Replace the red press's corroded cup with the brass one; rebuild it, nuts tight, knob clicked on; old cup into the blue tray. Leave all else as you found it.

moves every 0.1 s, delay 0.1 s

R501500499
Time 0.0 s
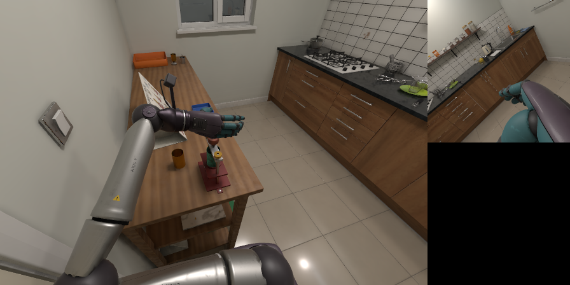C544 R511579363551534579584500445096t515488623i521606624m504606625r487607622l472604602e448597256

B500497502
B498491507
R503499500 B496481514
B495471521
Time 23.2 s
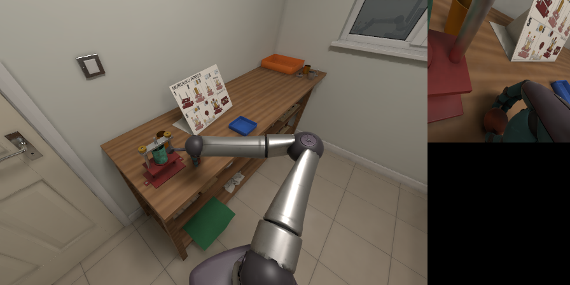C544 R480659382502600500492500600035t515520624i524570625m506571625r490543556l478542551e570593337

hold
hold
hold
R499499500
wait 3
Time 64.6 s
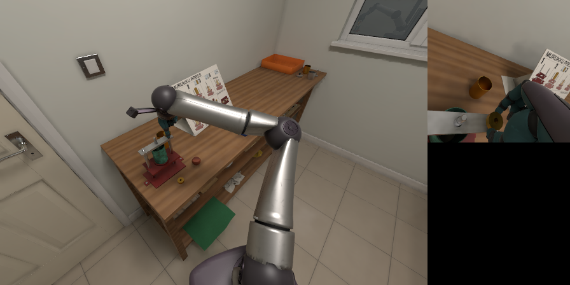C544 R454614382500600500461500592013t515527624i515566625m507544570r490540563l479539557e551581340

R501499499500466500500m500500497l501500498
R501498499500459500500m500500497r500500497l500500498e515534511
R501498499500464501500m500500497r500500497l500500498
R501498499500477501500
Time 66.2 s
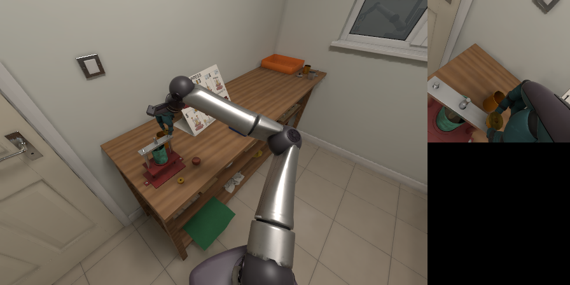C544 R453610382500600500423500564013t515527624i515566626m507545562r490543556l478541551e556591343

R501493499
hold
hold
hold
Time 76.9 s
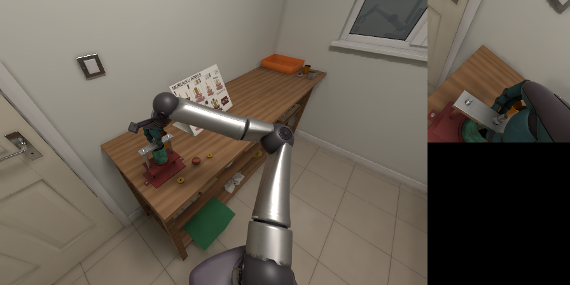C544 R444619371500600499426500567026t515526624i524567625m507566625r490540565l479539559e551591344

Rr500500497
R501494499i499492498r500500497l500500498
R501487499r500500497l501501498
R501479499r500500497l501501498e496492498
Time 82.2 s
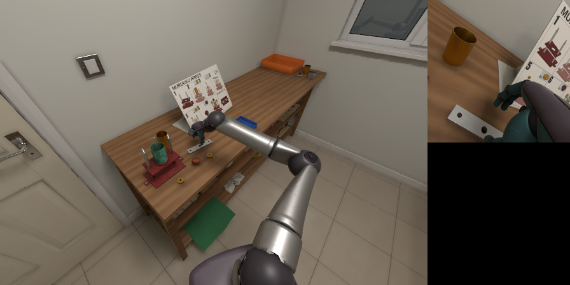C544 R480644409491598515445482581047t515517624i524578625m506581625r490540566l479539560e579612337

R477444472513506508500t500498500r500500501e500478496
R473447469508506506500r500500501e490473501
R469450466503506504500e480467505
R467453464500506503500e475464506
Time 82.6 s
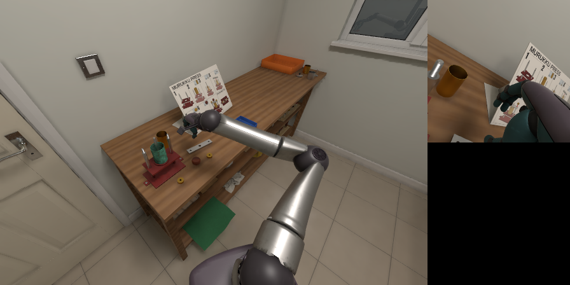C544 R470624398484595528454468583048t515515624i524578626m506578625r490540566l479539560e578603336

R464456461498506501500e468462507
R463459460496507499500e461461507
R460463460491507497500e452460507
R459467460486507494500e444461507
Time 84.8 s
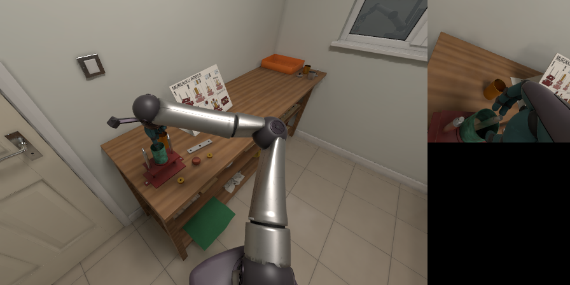C544 R444617371500600500466500594032t515523624i524569626m506569625r490540566l479539560e543584343

Rt500501500i500499500m500499500r500500499l500499500
Rt500505499i500498499m500497499r500500499l500500499
Rt500499501i500502501m500502501r500500501l500500501
hold
Rt499502501i500496501m500496501
Rt500505500i500493500m500495500
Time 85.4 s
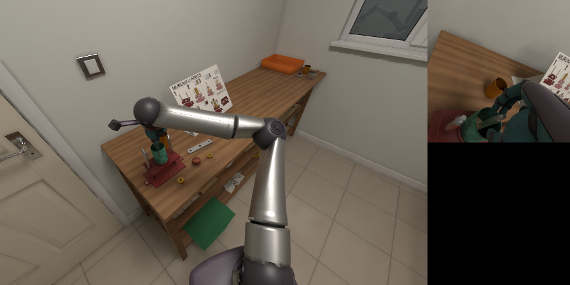C544 R444618371500600500466500594028t515525624i524568626m506568626r490540566l478539560e543584343

Rt500506500i500492499m500494500l501500500
Rt500505500i500493499m500494500
Rt500504500i500494500m500495500
Rt500504500i500495500m500494500
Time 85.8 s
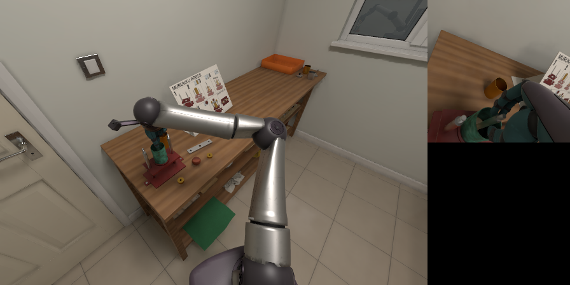C544 R444618371500600500466500594014t515531624i524559625m506561626r490540566l479539560e543584343

Rt500505500i500495500m500494500
Rt500505500i500494500m500494500
Rt499500500i500499500m500494500
Rt500504498i499497498m500498498
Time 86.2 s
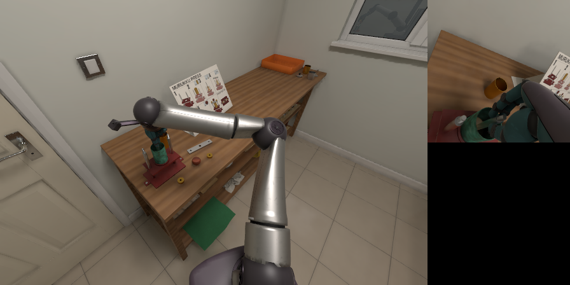C544 R444618371500600500466500594005t515535625i525555627m506554626r490540566l479539560e543584343

Rt501509497i498496498m500498498r500500497l500500498
Rt501510497m500499498
R501494499i499495499m500497499r500500497l501500497
R501485499i499494498m500497498r500500497
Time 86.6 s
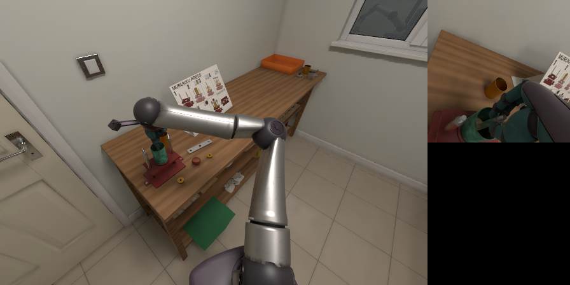C544 R444618371500600500466500594004t515536624i524555626m506554625r490540564l479539558e543584343

R501475499r500500497l501500498
R501467499i499495498r500500497l500500498e495489495
R501462499e494487494
R501460499t501510497i498494498m499496499r500501497l500500498e493487493
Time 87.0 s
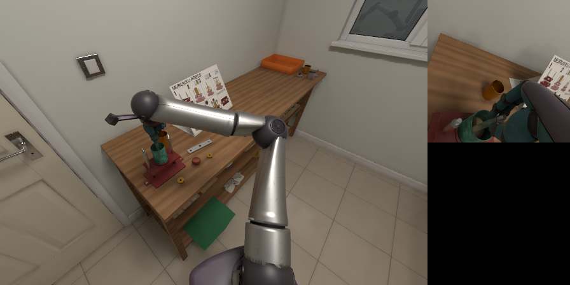C544 R444608371500600500466500594004t515536624i524554626m506554625r490540560l479539555e542580341

R501460499t502511497l500501498e493485492
R501462499i498493497m500496498r500501498l500501498e491487493
R501470499t502512497m500496498r499501498l500501498e494489494
Ri498492497
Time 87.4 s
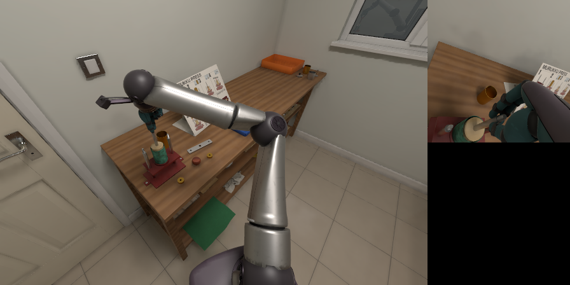C544 R444597371500600500466500594003t515536624i524555626m506553625r490541558l479540552e539575338

Rr500501499l500501499
hold
hold
R497487502r499501499
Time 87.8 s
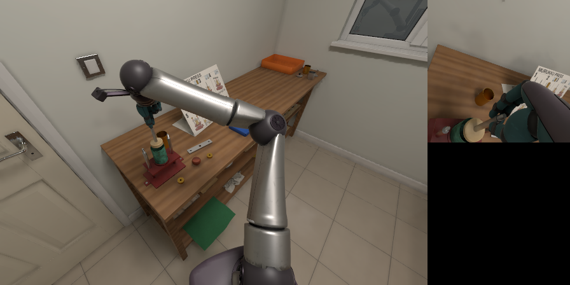C544 R444594371500600500466500594003t515537625i524555626m506553625r490542556l478541551e539574338

R490478507
R476481517500499501500e468497499
R465494526e459505503
R460515531e458515508
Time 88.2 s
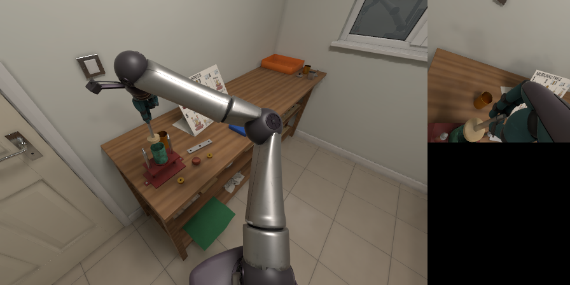C544 R437589376500600499465501594003t515537625i524555626m506553625r489543556l478541551e530573338

R462531530501499501500e464520510
R468545524e475525512
R474553520501499501500e483528513
R481558515501499501500e491529514
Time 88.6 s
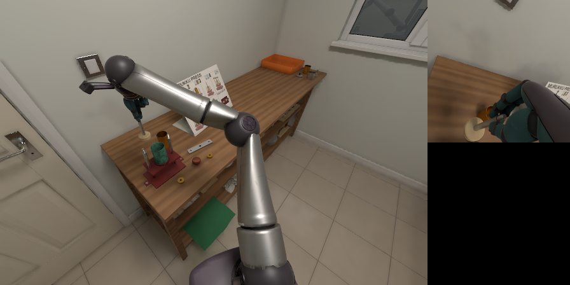C544 R426600385500600499464500593003t515537625i524555626m506553625r489543556l478541551e520580341

R486561511e496530514
R490562507501499501500e502529513
R494561504e504528512
R497554502500499501500e505525510
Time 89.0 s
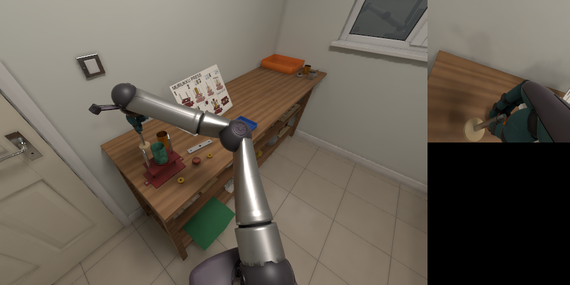C544 R420624389499600500463499593003t515537625i524555626m506553625r489543556l478541551e519590346

R500546501e505521508
R501533500e503517506
R501522499e502512504
R501511499e501506502
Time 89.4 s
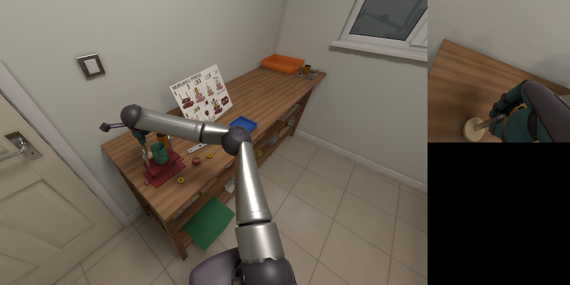C544 R420637389499600500462500593003t515537625i524555626m506553625r489543556l478541551e521597348

R501504499
Rt501511496i498491496m500497499
hold
hold
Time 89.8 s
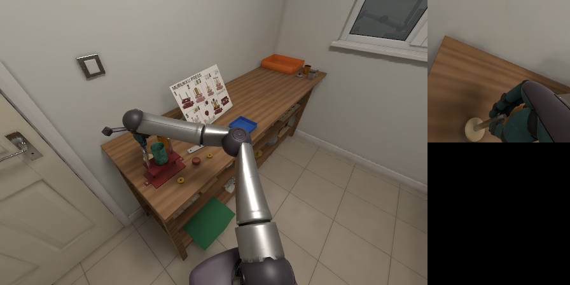C544 R420639389498600500462499593002t515537624i524555625m506553625r489543556l478541551e521597348

Rt501506499i499495499m500499500
Rt500500501i500500501m500501500
R501498500t500498500i500502500m500502500
R501496500t500496500i500504500m500504500
R501485499t500490499i501512499m500512500r500499502l500499502
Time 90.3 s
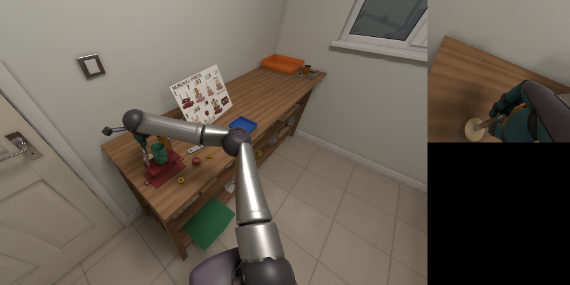C544 R420638389499600500462500593008t515534625i524557626m506555625r489543556l478541551e521597348

R502472498t500478499i499523499m500524500r500498506l500499504
R503462497504501503500t500471499i499530499m500531500l500499503e502484495
R506460495508504505500t500473500i499527500m500528500r500500502l501499505e509483495
R511461491512507508500t500484500r501499503
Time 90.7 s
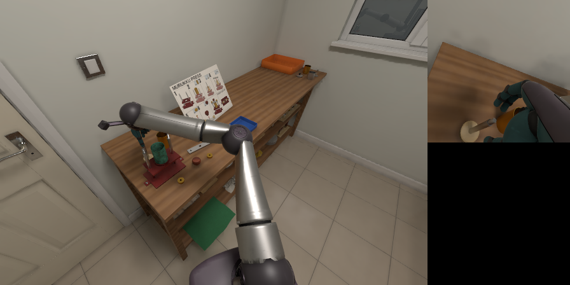C544 R421626389495600505465493593075t515502625i523592626m506591626r490541561l478540556e522592346

R518462486514509510500r501499503l501499504
R526461479514512510500r500499503e530473490
R534461474512514508500r500500502e530472487
R541465468509515505500r500500502e528471485
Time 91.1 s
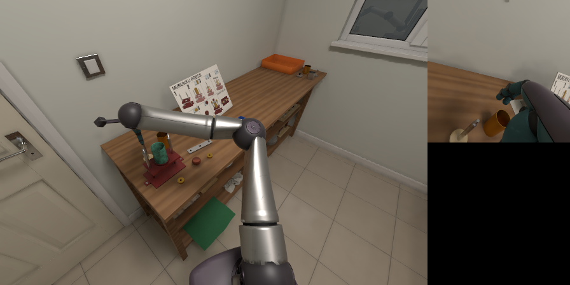C544 R427615384487597521478477595082t515498625i523595626m506595625r490540564l479539559e531583343

R545473465505516502500e525472483
R542492468500516497500e515479487
R534511475496514493500e504489493
R521521485494511491500
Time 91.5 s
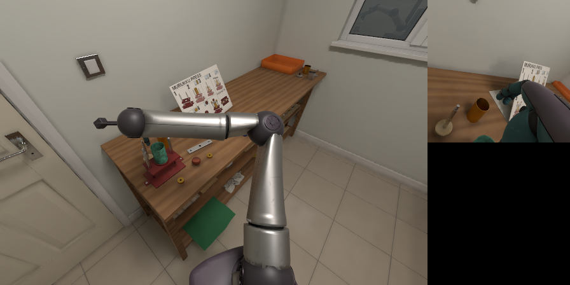C544 R441610374492596526495474596082t515498625i523595626m506595625r490540566l479539559e538575339

R510521492494508492500
R504513496
R502506498
hold
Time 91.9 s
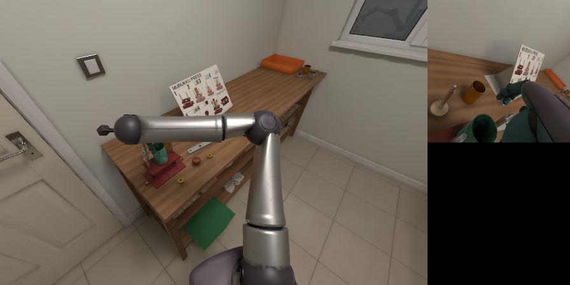C544 R444616371500598521500479598082t515498625i523595626m506595625r490540566l479539559e535575339

hold
hold
R501508499
R501517499
R501525499499500500500e500512507
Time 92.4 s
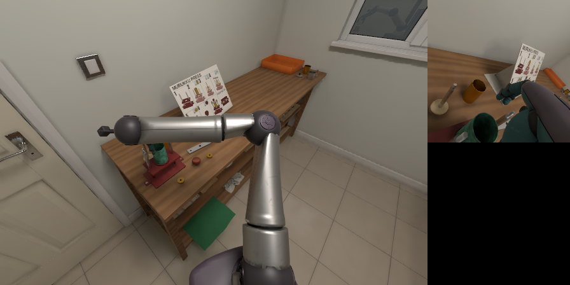C544 R444619371500598521500479598082t515498625i523595626m506595625r490540566l479539559e535576339

R501527499e500514508
R501525499
R501520499
R501512499
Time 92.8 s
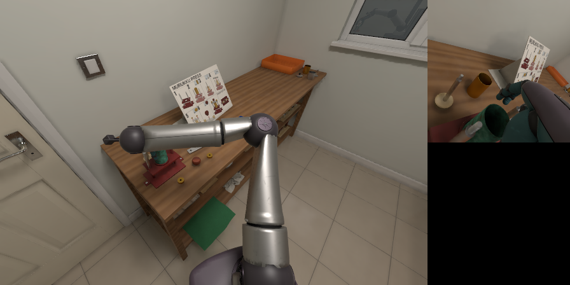C544 R444627371500598520500480598082t515498625i523595626m506595625r490540566l479539559e535580341

hold
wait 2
Rt500504500i500497500m500495500
hold
Rt500504500i500497500m500495500
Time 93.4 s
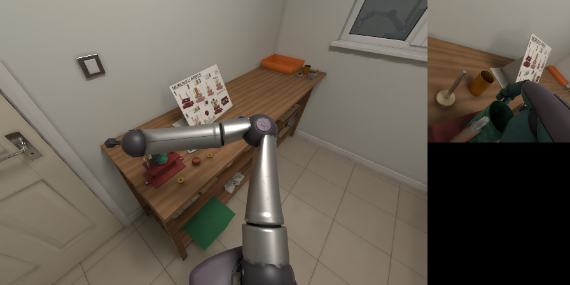C544 R444628371500598520500480598078t515500625i523594626m506592625r490540566l479539559e535580342

Rt500504500i500497500m500495500
Rt500504500i500497500m500495500
Rt500504500i500497500m500495500
Rt500504500i500497500m500495500
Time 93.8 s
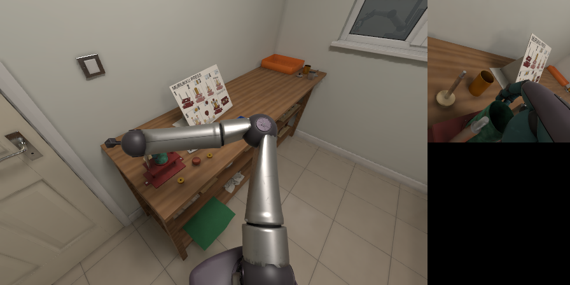C544 R444628371500598520500480598067t515506625i523589626m506585625r490540566l479539559e535580342

Rt500504500i501497500m500495500
Rt500504500i501496500m500495500
Rt500504500m501495500
Rt500504500i500496500m501495500
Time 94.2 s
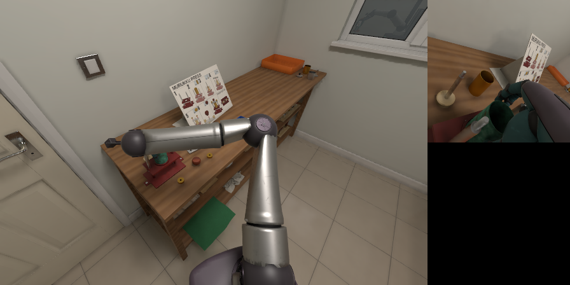C544 R444628371500598520500480598056t515510625i524584626m507579626r490540566l479539559e535580342

Rt500499500i500496500m500499500
Ri500496500
Ri500495500
Ri500495500
Ri500495500
Rt500501500i500499500
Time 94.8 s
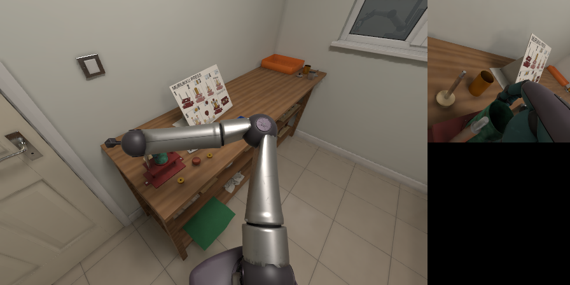C544 R444628371500598520500480598053t515510625i524578626m506578625r490540566l479539559e535580342

Rt501513499i499494499m500493498r500501499l500500499
Rt501525497i498488498m500488497r500500497l500500497
Rt502532494i498484497m500485496l501500497
R502498499r500500497
R502493499t502533492i499482496m500483495r500500497l501501498
R502487499l501501498
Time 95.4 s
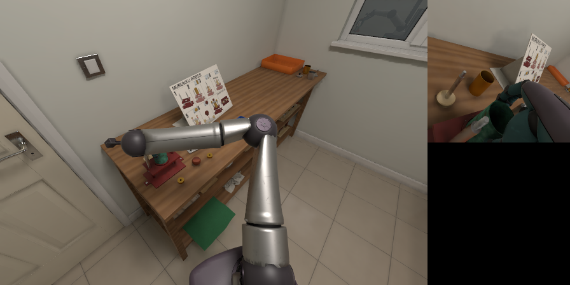C544 R444628371500598520500480598050t515512625i524576625m506577625r491540562l479539556e535580342

R501482499r500500497l500500498
R501480499r500500497l500500498e500495497
R501485500
R501491499r499501498l500501498
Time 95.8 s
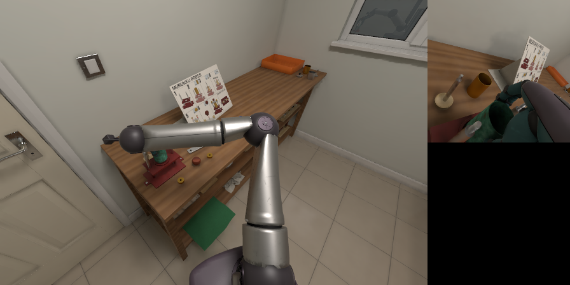C544 R444623371500598520500480598049t515512624i525576625m507576625r491540559l479540553e535578340

hold
hold
Rt503533493r500501499l500501499
hold
R501492500
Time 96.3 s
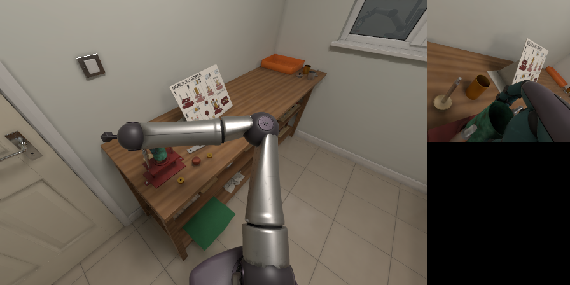C544 R444622371500598520500480598049t515512624i525575625m507576625r490541557l478541551e535578340

R501481500i497484497m499484496r500502499
R501465499e500488493
R502450499e499483490
R506441502501500500500e502481488
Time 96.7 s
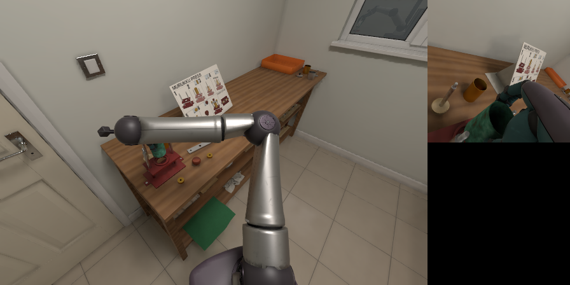C544 R444611371500598520500480598049t515512624i524576625m506576625r490543556l478541551e535574338

R513440508503502501500e507481486
R526450518504503501500e518486488
R539466529505505502500e530493491
R550482538506505502500e540500494
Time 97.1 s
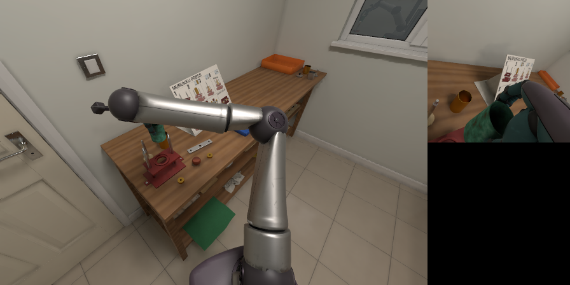C544 R451596377500597524503476597049t515512624i524576625m506576625r490543556l478541551e540569334

R555494542506506502500e545506495
R556500543506505502500e545510495
R555504543506505502500e543512495
R555506542505505502500e540514495
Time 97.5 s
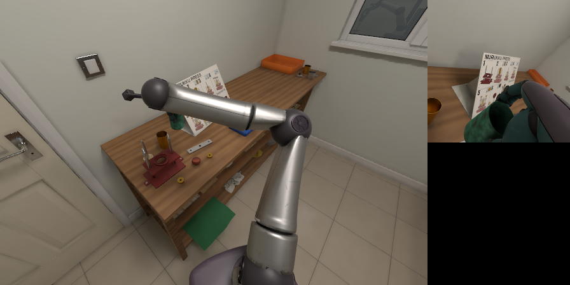C544 R469595392499595530510470595049t515512624i524576625m506576625r490543556l478541551e555572332

R555509542503506502500e536515496
R555510542501506502500e532516496
R555512543500506501500e529517497
R554514542500505501500e526518498
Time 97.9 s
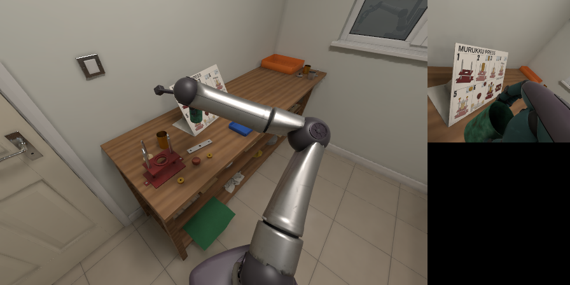C544 R490599409499595532517468593049t515512624i524576625m506576625r490543556l478541551e567577331

R553516542500505501500e523518498
R553517542500505501500e520519499
R552518541500506501500e517519500
R552520541499506500500e514519502
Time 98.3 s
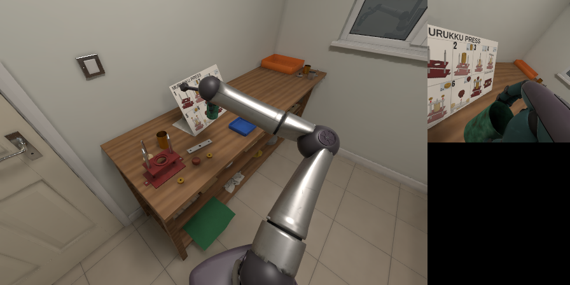C544 R505605422500595532523469592049t515512624i524576625m506576625r490543556l478541551e574583330

R551522541498506500500e510519504
R550524540497505500500e506520506
R549526540496505500500e502520508
R548530539495506499500e499521509
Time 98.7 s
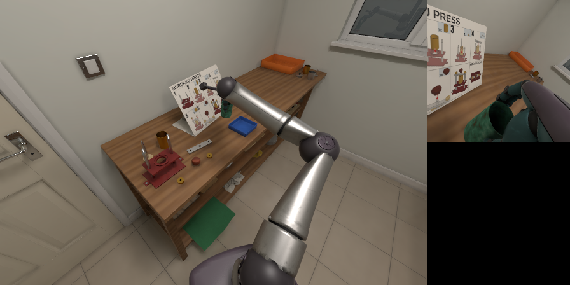C544 R523614436502596528529473592049t515512624i524576625m506576625r490543556l478541551e577590332

R547533538495506499500e494520513
R542538534494505498500e492522514
R536541529494505499500e491522513
R525538521495504499500e490520513
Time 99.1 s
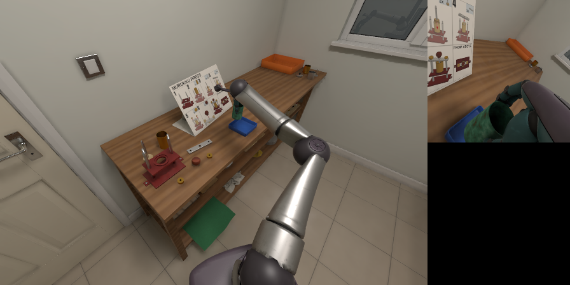C544 R538627448505598520534479592049t515512624i524576625m506576625r490543556l478541551e575598336

R514531512497503499500e493516509
R506520505498502499500t501534492
R502510501
hold
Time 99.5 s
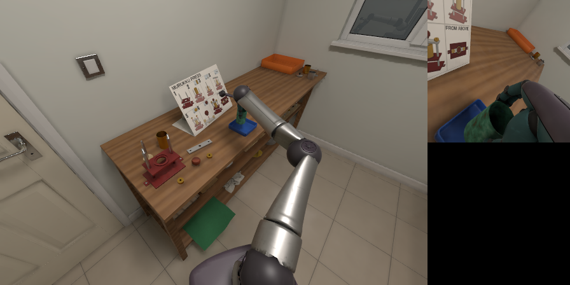C544 R542636451506598517537482591049t514512624i524576625m506576625r490543556l478541551e573602338

hold
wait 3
R499497498
hold
hold
